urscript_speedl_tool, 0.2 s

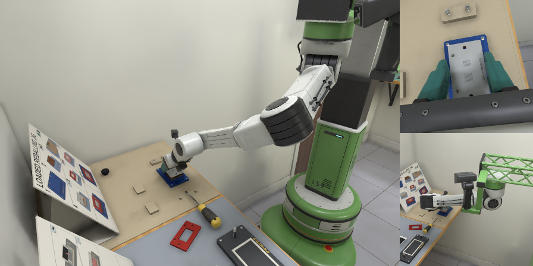R -133 584 819, -37 74 56, 83 0 55, 55. Base. Camera 630, -1 47 88, 100 3 0

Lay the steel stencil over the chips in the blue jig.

speedl(in_tool([-0.015, -0.001, 0.018, 0.00, 0.00, 0.00]), a=5)
rq_move(121)
set_base([0.000, 0.000, 0.00])
